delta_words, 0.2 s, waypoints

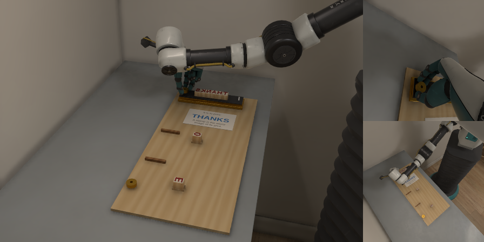R 18 609 1172, 1 100 -1, 56 0 83, 20, tips 15 29 124, 24 63 126, 6 64 125, -10 43 56, -22 42 51. Base. Camera 654, 1 53 85, 100 -1 0

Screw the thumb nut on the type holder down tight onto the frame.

R right 0 ccw 16 open 6t500497500i500503500m500504500r500500500l500500500 B500500500
